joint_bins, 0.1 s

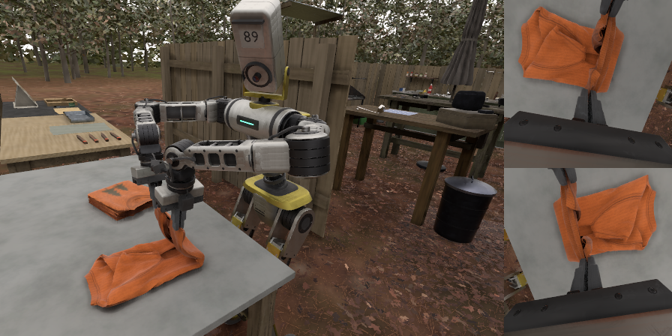R joints 89 24 -92 98 91 -78 -17, 427 -20 937, 0 17 -98, 100 1 0, 3. L joints 98 41 -104 107 98 -71 -26, 426 119 936, 0 -17 -98, -100 0 0, 3. Torso joints 408. Base. Camera 695 723 1347, -61 -71 -35, -77 63 6

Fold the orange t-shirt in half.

127 126 128 121 126 129 123 1 126 125 128 121 127 129 124 4 128 128 128 128
